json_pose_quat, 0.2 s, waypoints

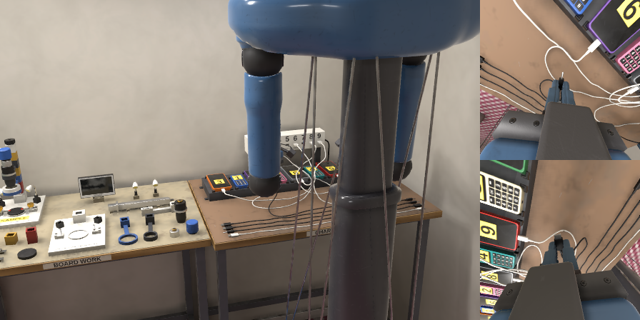R 403 -242 907, 0 -1 -100, -87 -49 0, 15. L 389 101 908, 0 0 -100, 50 -87 0, 8. Base. Camera -1219 605 1608, 91 -22 -34, -25 -97 -3
{"right": {"position": [0.403, -0.242, 0.907], "rotation": [0.003, 0.864, -0.503, 0.002], "gripper": 0.015}, "left": {"position": [0.389, 0.101, 0.908], "rotation": [0.002, -0.966, -0.258, 0.000], "gripper": 0.008}, "base": [0.000, 0.000, 0.000]}

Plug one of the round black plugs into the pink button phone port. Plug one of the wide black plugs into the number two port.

{"right": {"position": [0.418, -0.217, 0.911], "rotation": [-0.001, 0.885, -0.465, 0.003], "gripper": 0.000}, "left": {"position": [0.404, 0.075, 0.907], "rotation": [-0.002, -0.983, -0.182, -0.003], "gripper": 0.000}}
